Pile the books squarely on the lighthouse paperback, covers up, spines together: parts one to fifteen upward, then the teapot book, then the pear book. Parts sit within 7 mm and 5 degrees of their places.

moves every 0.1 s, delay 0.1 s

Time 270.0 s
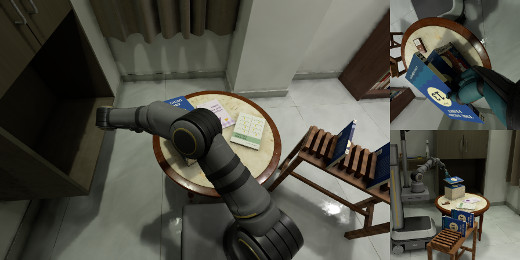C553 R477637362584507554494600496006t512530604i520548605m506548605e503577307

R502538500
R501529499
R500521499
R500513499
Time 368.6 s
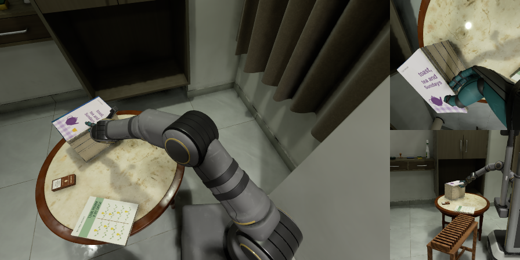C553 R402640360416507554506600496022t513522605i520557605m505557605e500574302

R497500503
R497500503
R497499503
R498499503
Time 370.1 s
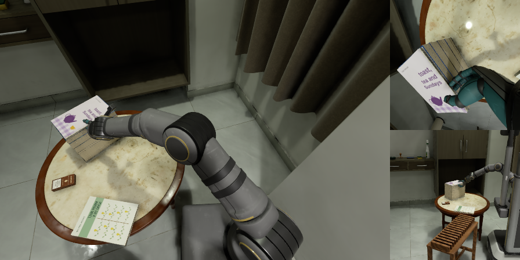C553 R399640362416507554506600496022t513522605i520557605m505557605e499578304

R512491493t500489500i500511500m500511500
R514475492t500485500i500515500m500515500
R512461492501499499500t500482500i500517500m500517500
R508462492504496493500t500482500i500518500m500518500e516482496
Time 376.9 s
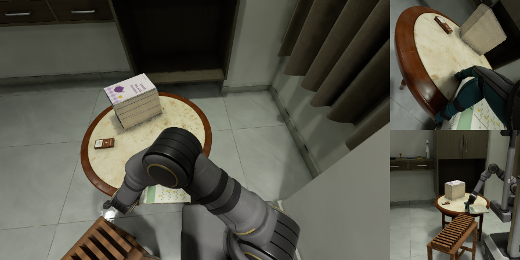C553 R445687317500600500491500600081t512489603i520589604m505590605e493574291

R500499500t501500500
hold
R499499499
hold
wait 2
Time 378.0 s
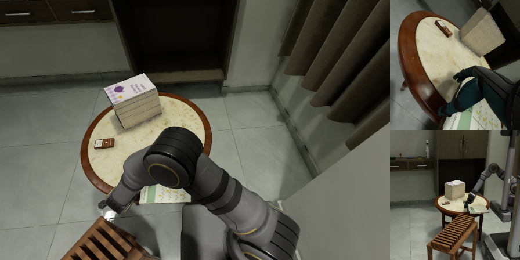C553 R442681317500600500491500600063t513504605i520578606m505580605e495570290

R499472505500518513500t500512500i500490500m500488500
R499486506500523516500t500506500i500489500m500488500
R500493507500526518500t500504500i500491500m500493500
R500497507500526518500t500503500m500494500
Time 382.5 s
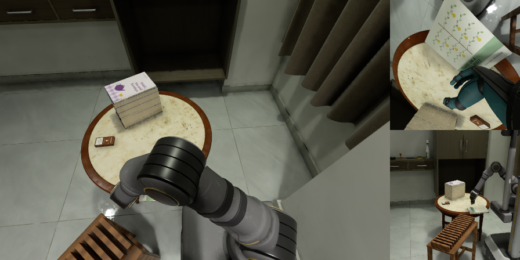C553 R460664336510511599499599489032t512517604i520561605m505562605e493567282

B453473523
B448470525
B447470525
B451473524
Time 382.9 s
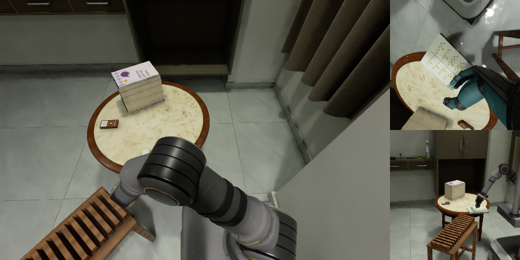C553 R460664337510511599499599489032t512517604i520561605m505562605e492567285

B459478520
B470484515
B484491508
hold
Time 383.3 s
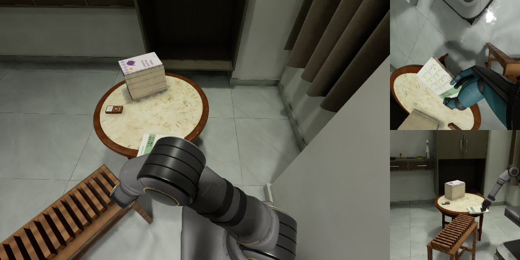C553 R459664337510511599499599490032t512517604i520561605m505562605e493567283

hold
hold
hold
hold
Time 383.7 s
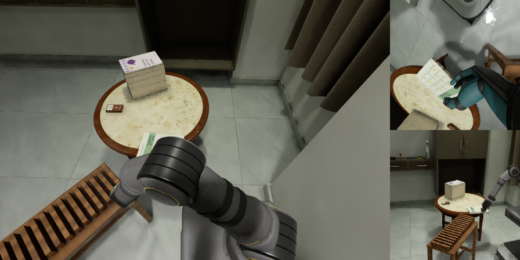C553 R459664337510511599499599489032t512517604i520561605m505562605e494567282

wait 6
R501500501
hold
hold
R501508502
R501517503
R501531505
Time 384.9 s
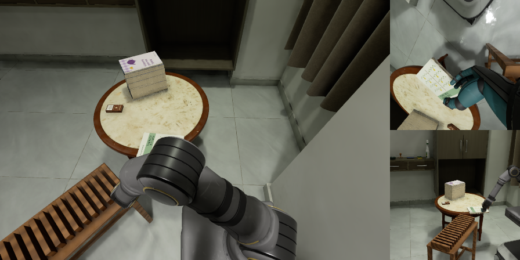C553 R460667337510511599499599489032t512517604i520561605m505562605e492569282

R501540507
R501546508500500500500
R501545509
R502537515
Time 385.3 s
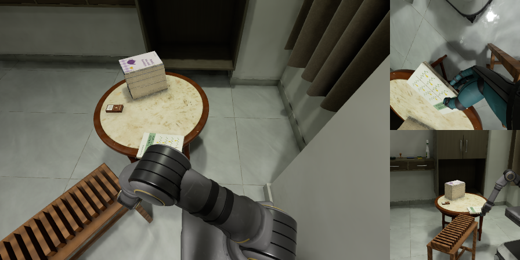C553 R460679339510510599499599490032t512517604i520561605m505562605e487577284

R503526521500500500500
R503514525
R503506524
R502501521
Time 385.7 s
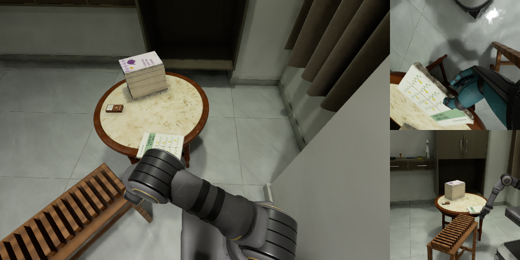C553 R461688347510510599499599490032t512517604i520561605m505562605e484587288

R502500518
R502499512
hold
hold
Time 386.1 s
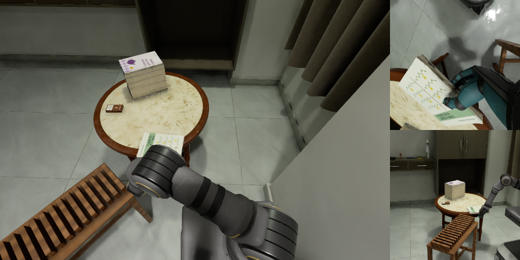C553 R461688352510510599499599490032t512517604i520561605m505562605e485587290

hold
Rt500503500i500497500m500497500
Rt500505500i500495500m500495500
Ri500494500m500495500
Rt500504500i500494500m500495500
Rt500504500i500494500m500495500
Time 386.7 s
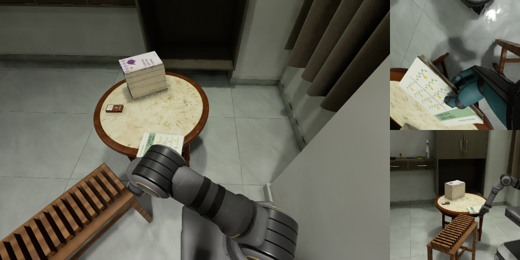C553 R461688352510510599499599490022t513522604i520556606m505557605e485587290

Ri500494500m500495500
Rt500503500i500494500m500495500
Rt500504500i500499499m500495500
Rt500504500i500500499m500494500
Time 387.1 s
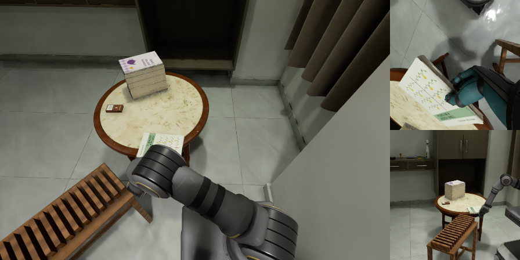C553 R461688352510510599499599490013t513525604i520550606m505551606e485587290

Rt500504499i500495499m500497499
Rt501514495i498489497m499493496
Rt503524489i497484494m499488492
Rt503528487i497484493m499487492
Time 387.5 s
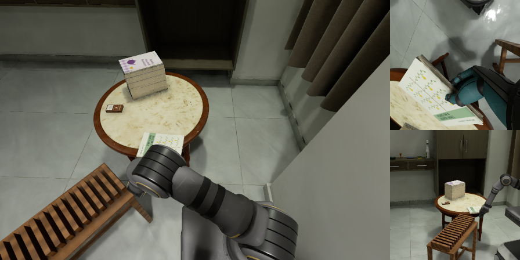C553 R461688352510510599499599490010t513527604i520549606m505549605e485587290

R500498501i497484493m499487493
R500496501
R500490500
R501482500
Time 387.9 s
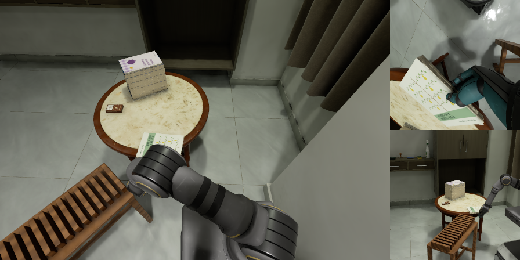C553 R461687352510510599499599490009t511528604i517549605m503549605e485586290

R501469500
R500458502
R498451507499499500500
R496448514497498500500
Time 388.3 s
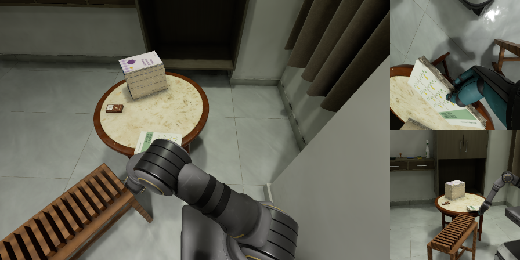C553 R461679352510511599499599489009t512527604i517549605m502548604e488580290

R493445527494495500500
R491443539492491501500
R492440547493488501500
R494438548495486500500
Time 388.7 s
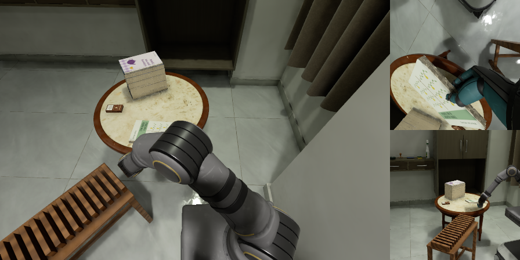C553 R458659361503518598500598482009t512527604i517549605m502548604e501566293

R498436547499485500500
R501435544502485500500
R504433542505485501500
R505433539507486501500t502528487m502489495
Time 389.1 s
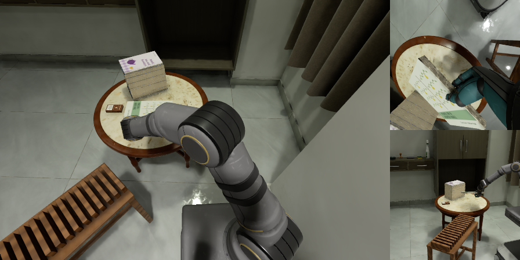C553 R457638377487520597502598480009t512527604i517549605m502548604e513560296

R507434535509487502500
R507438531509488502500
R507450523508490502500
R505464516506493501500
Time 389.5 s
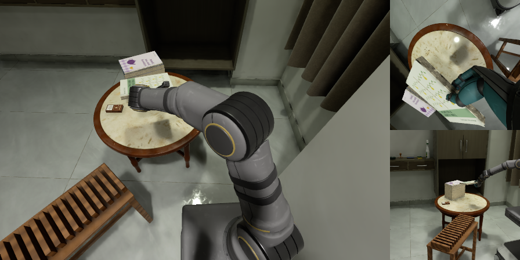C553 R458618387473513596503599488009t511527604i517548605m505548605e519556295

R503480509504496501500
hold
hold
hold
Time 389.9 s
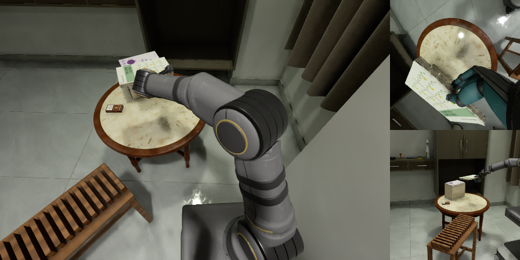C553 R459609391467508594503600493009t511527604i517548605m505548605e523555295

hold
B503500501
B511499503
B523498506
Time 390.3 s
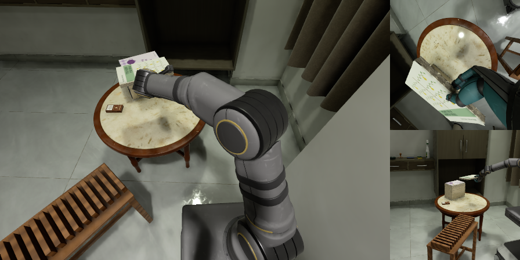C553 R459609391467507594503600493009t511527604i517548605m505548605e523555295

B536498508
B546498511
B555497513
B562496515
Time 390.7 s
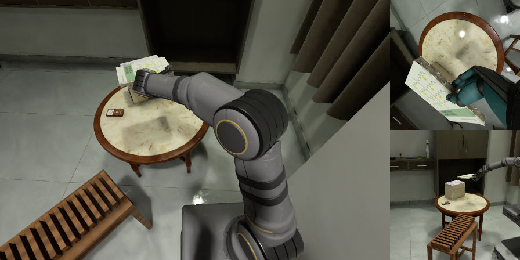C553 R459609391467507594503600493009t511527604i517548605m505548605e523555295

B567496516
B568496517
B568497516
B565497516
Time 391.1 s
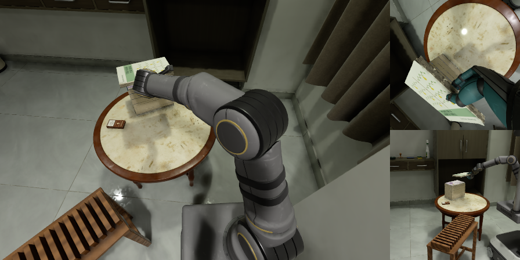C553 R459609391467507594503600493009t511527604i517548605m505548605e523555295

B560497514
B552497513
B542497510
B531498508
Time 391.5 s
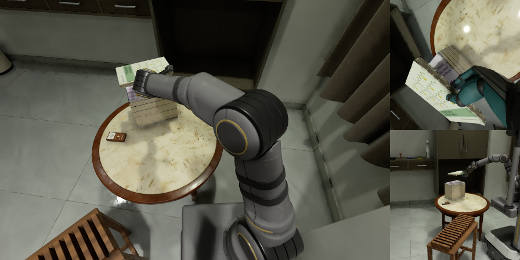C553 R459609391467507594503600493009t511527604i517548605m505548605e523555294

B519499504
hold
hold
hold
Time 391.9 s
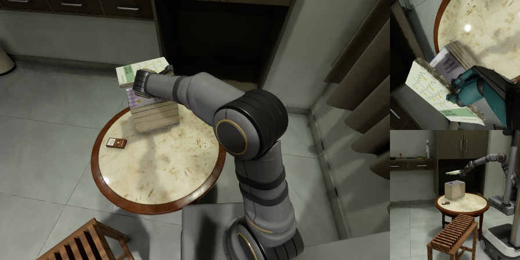C553 R459609391467508594503600493009t511527604i517548605m505548605e523555294

hold
hold
hold
hold
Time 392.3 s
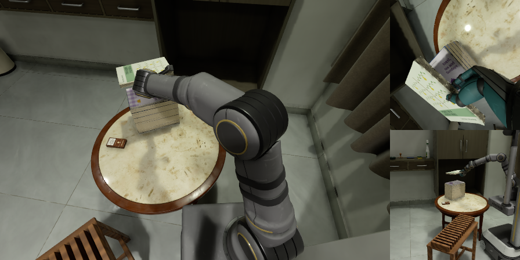C553 R459609391467507594503600493009t511527604i517548605m505548605e523555295

hold
R501507500
R501518500500501501500
R501535500500502501500
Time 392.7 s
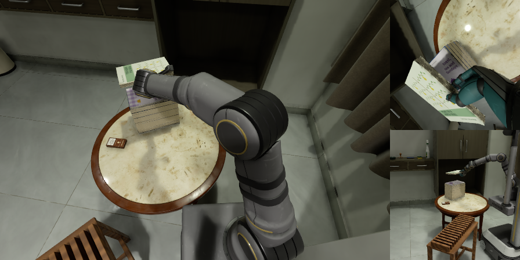C553 R459610391467507594502600493009t511527604i517548605m505548605e522555295

R502548500500503501500
R502556500500503501500
R502556500500503501500
R502548500
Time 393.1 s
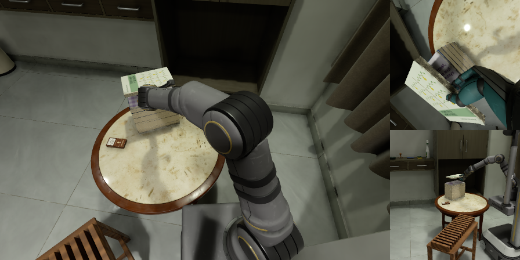C553 R459626391470507595501600493009t511527604i517548605m505548605e515560298

R502539499
R501528499501500500500i500485494
R501520499501500499500
R501511499i500486494
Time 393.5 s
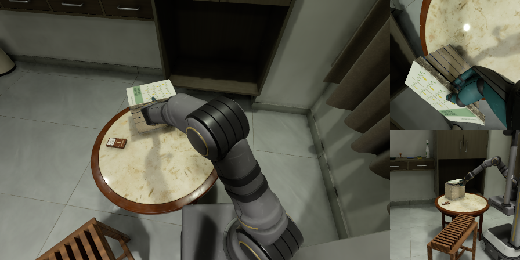C553 R459639391471507596501600493009t511527604i518548605m505548605e511563299

Ri498487495
R501501500i497488496
hold
hold
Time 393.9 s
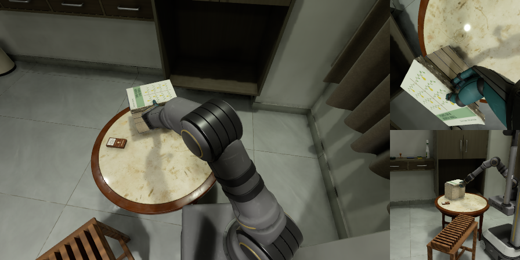C553 R459642391471507596502600494009t512528604i520549606m505549605e509564299

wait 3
R501500500t501515495i499493498m499493497
R501501499t500499500i500499500m500499500
R501501500i500501500m500501500
Rt500499500i500502500m500502500
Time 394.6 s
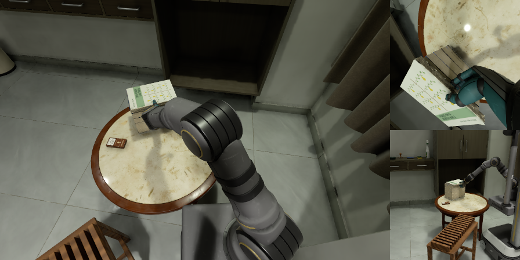C553 R460642391471507596502600494012t512525604i521549606m505549606e509564299

R501501500t500499500i500503500m500503500
R502501497i500503500m500503500
R503500492500498500500t500494499i499509499m500507499
R505499488500497500500t500494499i499507499
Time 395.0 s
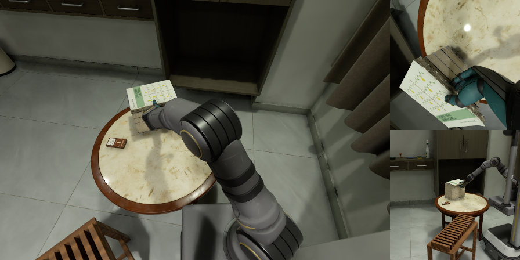C553 R460643390471507595502600494019t512522605i520554606m505554605e509564299

R507497485500495500500i500504499m500504500
R507495485499493500500t501500501
R504488489500491500500t501502501e511487489
R500482494500490500500
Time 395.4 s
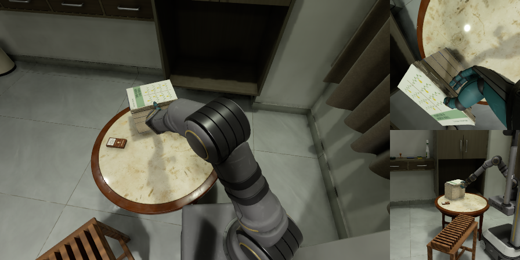C553 R461641386465507594503600494027t512519604i520558605m505558605e511561297

R497484501500492500500t500502500
R496491506500495500500
R496496508500497500500
R497499506
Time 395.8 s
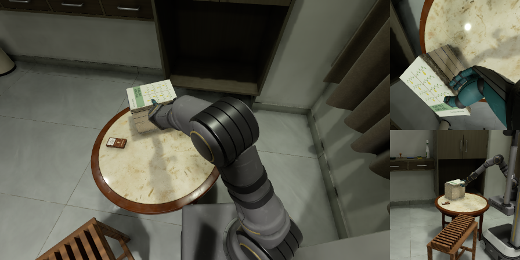C553 R460637386457507590503600494025t513521605i520558605m505558605e513559294

R499499505
R499500504
R499500504
R499499504
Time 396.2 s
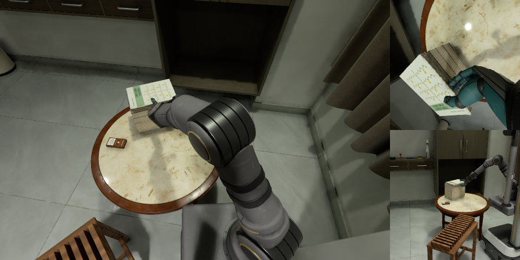C553 R459637387456507590503600494025t513521605i520557605m505558605e512559295

R499499504
R499499504
R499499504i499500500
R499499504
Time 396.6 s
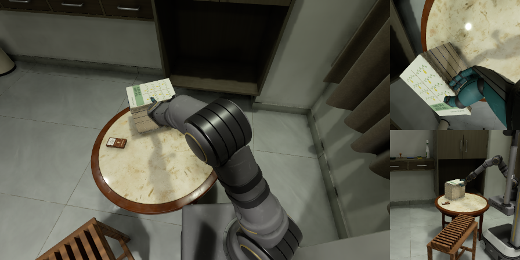C553 R459637389456507590503600494025t513521605i520558605m505558605e510560295

R499499504
R499500504
R499500504
R499500504
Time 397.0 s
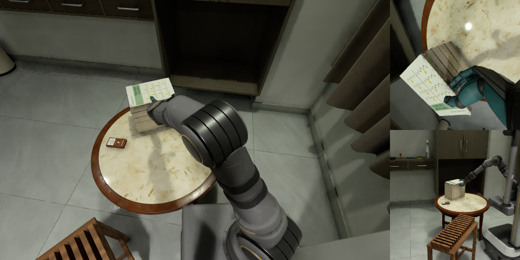C553 R458637390456507590503600494024t513521605i519557605m505558605e509561295

R498499504i501500501
R499499504e501501504
hold
hold
